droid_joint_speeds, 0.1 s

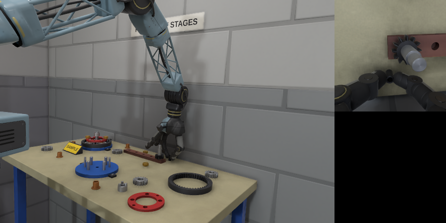R joints 30 57 16 81 -12 42 -78, 810 -249 29, 6 7 -100, 41 91 9, 8, tips 0 -17 176, 30 119 162, 0 14 178, -30 122 159. Torso joints 583. Base. Camera -239 -569 348, 94 31 -11, 32 -95 5

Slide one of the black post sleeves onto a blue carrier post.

[0.00, -0.04, 0.01, 0.01, 0.01, 0.03, 0.00, 1.00, 0.000, 0.021, -0.011, 0.000, -0.033, 0.029, 0.000, -0.014, -0.009, 0.000, -0.024, 0.016, 0.001, 0.000, 0.000, 0.00]
